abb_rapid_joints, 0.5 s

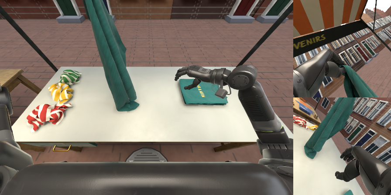R joints 21 50 -8 126 77 -63 -10, 420 -182 1101, 27 32 -91, 59 69 42, 50, tips 15 14 124, 21 80 126, 4 80 125, -12 80 122, -27 81 109. L joints 75 51 -24 111 74 -49 17, 490 181 1461, 68 -54 -50, -39 31 -87, 0, tips 16 -37 125, 22 -51 126, 3 -50 125, -12 -47 122, -28 -49 109. Torso joints 382. Base. Head 0 54. Camera 65 0 1464, 59 0 -81, 0 -100 0
T_ROB_R: MoveAbsJ [21.4,49.7,-7.9,125.8,76.6,-63.3,-10.1], vmax, fine, tool0;
T_ROB_R: g_MoveTo 50.4;
T_ROB_R: Set_thumb [15.1,14.4,124.2];
T_ROB_R: Set_index [21.1,79.7,125.6];
T_ROB_R: Set_middle [3.9,79.9,125.4];
T_ROB_R: Set_ring [-12.2,80.0,121.6];
T_ROB_R: Set_little [-27.1,81.3,109.4];
T_ROB_L: MoveAbsJ [74.5,51.3,-24.2,111.0,73.6,-49.3,16.6], vmax, fine, tool0;
T_ROB_L: g_MoveTo 0.0;
T_ROB_L: Set_thumb [15.8,-37.5,124.9];
T_ROB_L: Set_index [22.0,-50.8,125.8];
T_ROB_L: Set_middle [3.2,-50.2,125.0];
T_ROB_L: Set_ring [-12.2,-46.8,121.6];
T_ROB_L: Set_little [-27.9,-49.1,109.4];
Set_torso [381.8];
Set_base [0.0,0.0,0.0];
Set_head [-0.1,54.0];

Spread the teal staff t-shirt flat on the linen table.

T_ROB_R: MoveAbsJ [16.7,50.7,-3.1,126.6,79.9,-60.3,-13.0], vmax, fine, tool0;
T_ROB_R: g_MoveTo 50.5;
T_ROB_R: Set_thumb [15.0,14.4,124.1];
T_ROB_R: Set_index [21.0,80.1,125.3];
T_ROB_R: Set_middle [3.9,80.0,124.7];
T_ROB_R: Set_little [-27.2,81.5,109.4];
T_ROB_L: MoveAbsJ [78.0,48.4,-25.4,110.1,69.8,-50.4,19.5], vmax, fine, tool0;
T_ROB_L: Set_thumb [19.0,-70.8,108.3];
T_ROB_L: Set_index [19.3,-30.5,116.7];
T_ROB_L: Set_middle [4.6,-41.5,120.0];
T_ROB_L: Set_ring [-12.2,-47.4,121.6];
T_ROB_L: Set_little [-27.8,-49.1,109.4];
Set_base [0.0,-0.1,0.0];
